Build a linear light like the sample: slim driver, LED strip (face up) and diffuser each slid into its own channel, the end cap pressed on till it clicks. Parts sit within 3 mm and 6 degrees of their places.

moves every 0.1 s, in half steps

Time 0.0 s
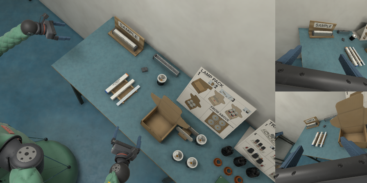C566 R501790322516540590591529470110e437731164 L405806481582550529539489409110e258849448

R496496500 L498498500
R496492498 L498494500
R496482498e510484505 L496482498e504486500
R498468498e512468505 L496466498e502470498
R498454500e512454505 L496452498e502456500
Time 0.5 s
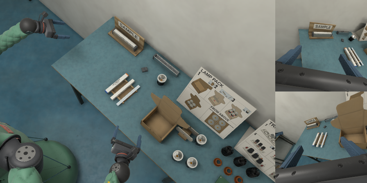C566 R501785322516540590591529470110e437728164 L405801481582550529539489409110e258846448

R496444500e508448507 L496446500e506452504
R496442500e506448506 L498444500e508454505
R496448498e508452505 L498450500e506456502
R498456498e512458505 L498456500e504458500
R498458498e512458505 L496456500e502460498
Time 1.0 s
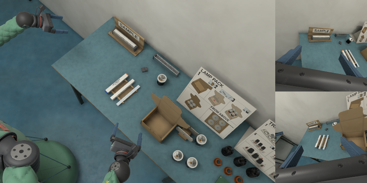C566 R501773322516540590591530470110e437715164 L405789481582550529539489409110e258833449

R498454500e512456505 L496454498e504458500
R496454500e512454505 L496454498e502458500
R496456500e512454505 L496456500e504458500
R496454500e510454505 L498454500e504458500
R496456498e512458505 L498458498e504460500
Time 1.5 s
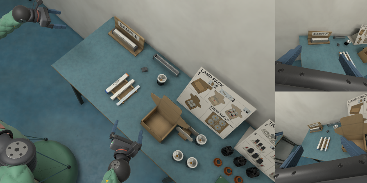C566 R501761322516540590591530470110e437704164 L405778481582550529539489409110e258822449

R496464498e514462503 L498466498e500464496
Re516476505 L496482498e498478494
hold
hold
R498494500
